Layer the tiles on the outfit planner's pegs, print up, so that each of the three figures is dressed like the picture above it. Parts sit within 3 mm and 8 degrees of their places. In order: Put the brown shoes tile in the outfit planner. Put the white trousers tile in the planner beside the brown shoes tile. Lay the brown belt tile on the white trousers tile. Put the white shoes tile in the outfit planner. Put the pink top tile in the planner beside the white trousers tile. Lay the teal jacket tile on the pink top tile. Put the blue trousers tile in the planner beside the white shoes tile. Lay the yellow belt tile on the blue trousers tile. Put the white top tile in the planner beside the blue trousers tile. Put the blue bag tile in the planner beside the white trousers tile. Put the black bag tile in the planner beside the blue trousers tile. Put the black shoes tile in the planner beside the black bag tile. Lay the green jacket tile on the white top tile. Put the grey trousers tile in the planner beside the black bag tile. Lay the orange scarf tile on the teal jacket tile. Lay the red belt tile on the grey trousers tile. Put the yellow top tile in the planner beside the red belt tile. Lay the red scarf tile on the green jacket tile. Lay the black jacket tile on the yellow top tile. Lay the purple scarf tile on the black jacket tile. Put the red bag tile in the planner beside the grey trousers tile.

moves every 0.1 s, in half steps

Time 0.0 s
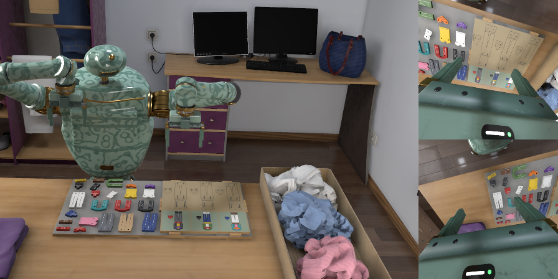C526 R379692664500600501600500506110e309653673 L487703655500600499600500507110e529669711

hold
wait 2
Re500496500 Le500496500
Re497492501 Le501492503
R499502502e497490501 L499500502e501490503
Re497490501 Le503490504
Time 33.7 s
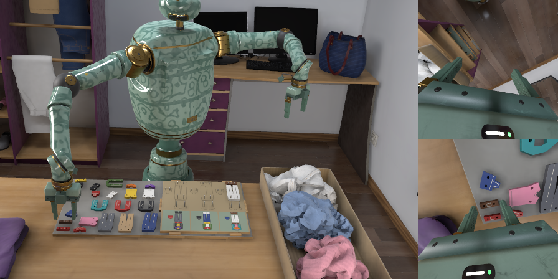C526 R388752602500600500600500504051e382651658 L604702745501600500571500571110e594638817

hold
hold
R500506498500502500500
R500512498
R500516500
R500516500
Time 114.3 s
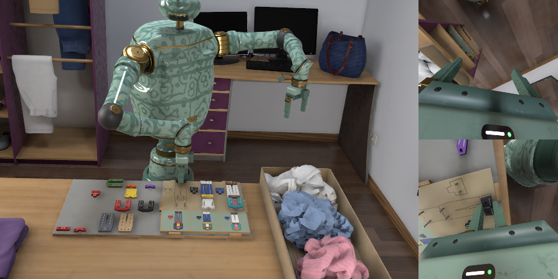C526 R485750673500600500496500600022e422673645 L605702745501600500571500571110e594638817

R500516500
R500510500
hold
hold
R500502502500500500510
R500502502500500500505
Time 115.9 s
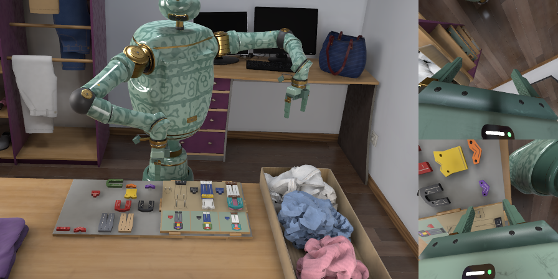C526 R458743668500600500495500600064e394659651 L604702745501600500571500571110e594638817

R369500497
R370500503500498502500
R372504509
R379514513500498500500e442436566
R407526513
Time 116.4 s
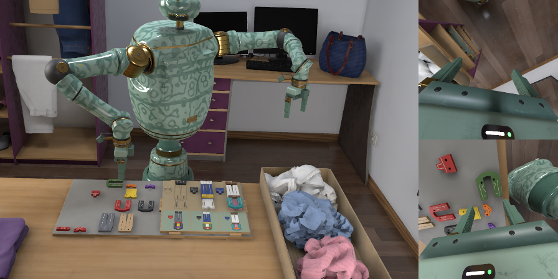C526 R424745669500600500494500600064e371640668 L604702745501600500571500571110e594637817

R449540510
R478538504
R496520500
R500506500
hold
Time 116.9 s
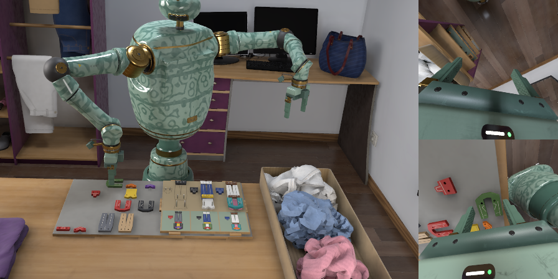C526 R417752670500600500494500600064e371641668 L605703745501600500571500571110e595637817

hold
hold
hold
hold
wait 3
R500510502
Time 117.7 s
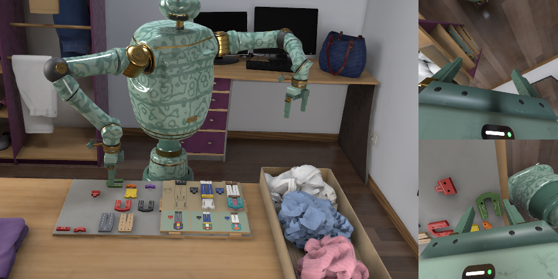C526 R417752670500600500494500600064e371641668 L604702745501600500571500571110e594637817

R500522502
R498522502
R498516500
hold
R500502500500500500488
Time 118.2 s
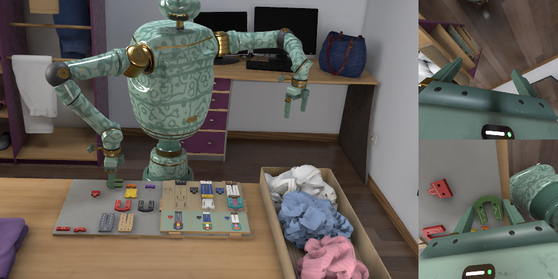C526 R417756670500600500494500600064e373644666 L604702745501600500571500571110e594637817

hold
hold
hold
R500494500
R500472500
R508446497500496500500
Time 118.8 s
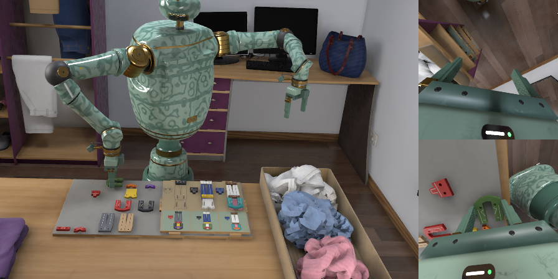C526 R417755670500600500494500600056e372642667 L604703745501600500571500571110e594637817

R535434487500482500500
R568436475500468500500
R598460461500454500500
R619486454500444500500
R629500449500442500500
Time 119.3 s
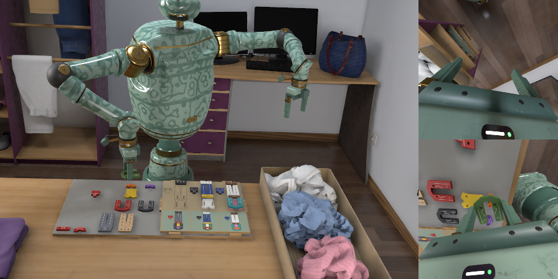C526 R437741662500600501461499592056e377646662 L604702745501600500571500571110e594637817

R629500451500442500500
R629500453498440500500e598560439
R627500453498440498500e605546447
R627498451500442498500
R627498451500442498500
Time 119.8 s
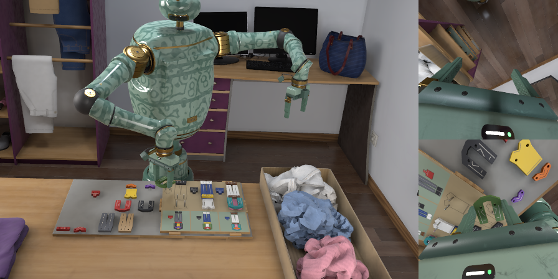C526 R472742650500600501418499558056e404661646 L605702745501600500571500571110e594638817

R627500451498442500500
R625500451498442500500
R623500451500442498500
R615504454500446498500
R584514468498460498500
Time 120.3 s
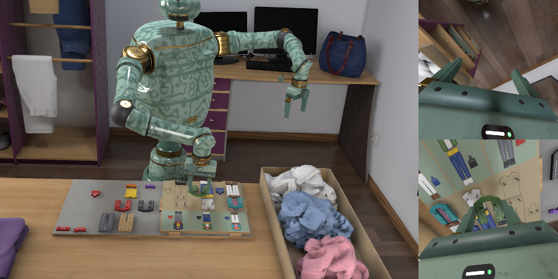C526 R506742637499600501400499507056e436669643 L605703745501600500571500571110e594638817

R547522481498476498500
R517518491
R502510496
R498504498
hold
